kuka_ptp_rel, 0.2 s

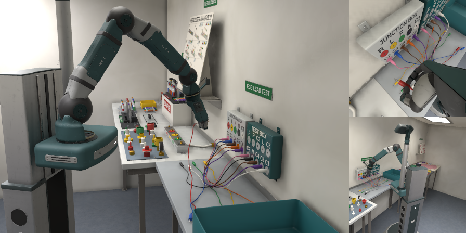R joints -45 25 107 32 109, 432 413 201, -11 69 -71, 48 -59 -65, 0, tips 18 35 106, 19 56 108, 7 45 63. Torso joints 673. Base. Camera 652 -1091 575, -21 95 -22, 98 22 0

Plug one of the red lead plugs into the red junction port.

PTP_REL {A1 1.32, A2 3.37, A3 -5.05, A4 2.91, A5 5.64}
GRIP(0.0)
